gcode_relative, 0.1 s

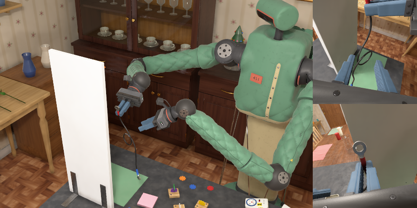R 791 -422 436, 94 14 -30, 15 -99 2, 8. L 749 -328 380, 39 -78 -50, -91 -39 -11, 40. Camera 1800 454 1289, -71 -48 -52, -57 82 1

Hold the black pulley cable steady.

T1 G91 G1 X0.0 Y0.0 Z0.0 A0.0 B0.0 C0.0 S0.0
T2 G91 G1 X6.9 Y-8.9 Z-3.5 A2.1 B-1.0 C-2.5 S39.7
